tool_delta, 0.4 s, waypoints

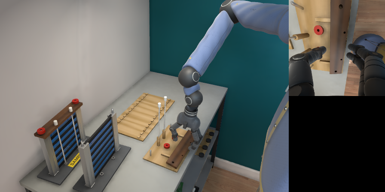R 179 844 951, -10 99 6, 86 11 -50, 65, tips 0 -44 177, 15 43 178, -15 43 178. Base. Camera 907, -1 52 86, 100 2 0

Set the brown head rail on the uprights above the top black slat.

R500503530500500500499t500500500i500500500m500500500 B500500500
